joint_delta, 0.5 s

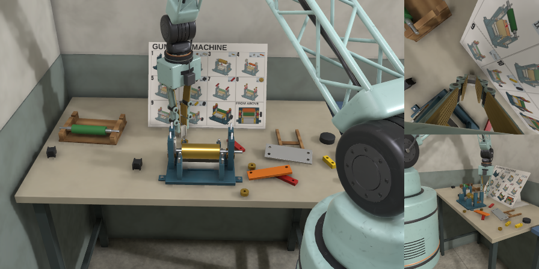R joints 62 54 98 0 28 -15, 412 -717 869, 0 0 -100, -73 -69 0, 24. Torso joints 227. Base. Camera 319 509 1627, 1 -84 -55, -100 -2 1

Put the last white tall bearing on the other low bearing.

R517403604505494617490 B500500500
